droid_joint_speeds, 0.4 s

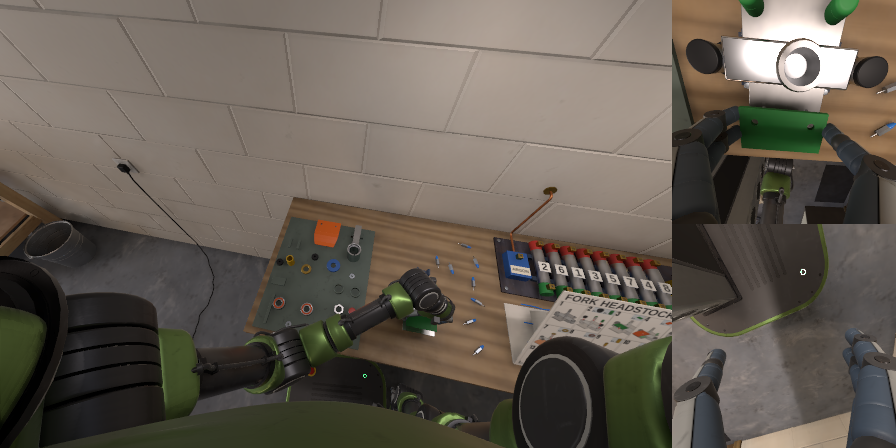R joints 21 -15 32 -3 -51 -1, 32 -207 538, 8 -3 -100, 95 -29 9, 126, tips 0 -75 146, 12 74 147, -12 74 147. L joints -60 11 89 25 -69 140, 296 -245 917, -1 0 -100, -13 -99 0, 86, tips 0 50 145, 12 -53 147, -12 -52 146. Torso joints 735. Base. Camera 100 4 1726, 53 5 -84, 8 -100 0

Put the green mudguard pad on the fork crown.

[0.00, 0.00, 0.00, 0.00, 0.00, 0.00, 0.00, 0.000, 0.000, 0.000, 0.000, 0.000, 0.000, 0.000, 0.000, 0.000, 0.00, 0.00, -0.06, 0.01, 0.05, -0.03, 0.44, 0.000, 0.000, 0.000, 0.000, 0.000, 0.000, 0.000, 0.000, 0.000, 0.000, 0.000, 0.000, 0.000]
